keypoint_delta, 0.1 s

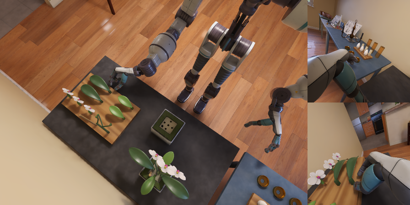R -250 1074 475, -55 58 -60, -74 0 68, 12, tips 21 35 153, 23 80 155, 9 54 93. L 558 1016 142, -66 61 -44, -55 0 83, 119, tips 21 22 147, 30 -138 149, 6 -138 150. Base. Camera 1147, 0 95 32, 100 0 0

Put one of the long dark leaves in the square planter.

R490504489502500500502500500t499500500i499500499m500500500 L499500500t500500500i500500500m500500500 B500500500
